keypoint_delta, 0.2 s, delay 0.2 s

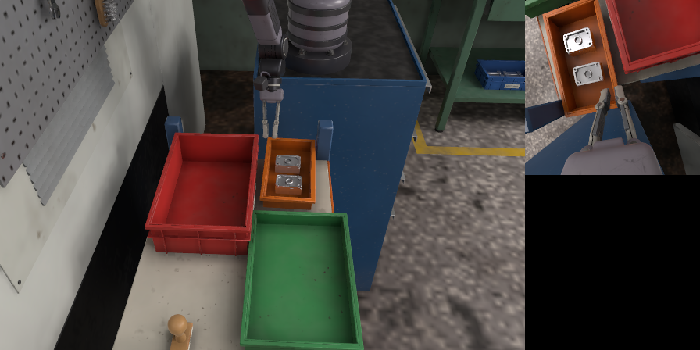R 17 652 885, -3 89 -46, -100 0 7, 9. Camera 726, 0 67 74, 100 0 0

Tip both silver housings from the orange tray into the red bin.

R500502499511500501489500503
